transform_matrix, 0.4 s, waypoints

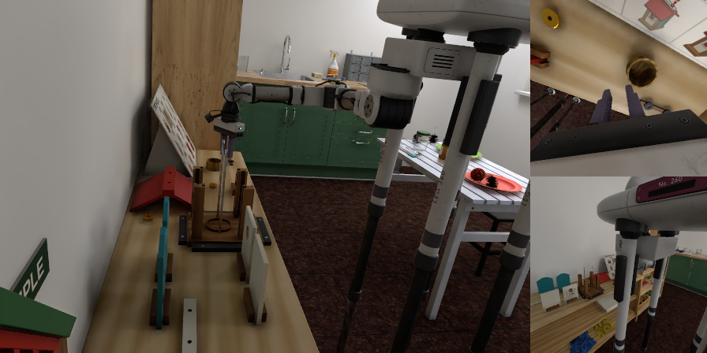R 605 -425 77, 1 0 -100, 61 -79 0, 25. Base. Camera 772 977 528, -21 -91 -35, -98 18 11
matrix: 0.790 0.613 0.011 0.605 0.613 -0.790 0.004 -0.425 0.011 0.003 -1.000 0.077; gripper: 0.025
base: 0.000 0.000 0.000

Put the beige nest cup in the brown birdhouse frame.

matrix: 0.790 0.613 0.017 0.625 0.613 -0.790 -0.002 -0.434 0.013 0.012 -1.000 0.061
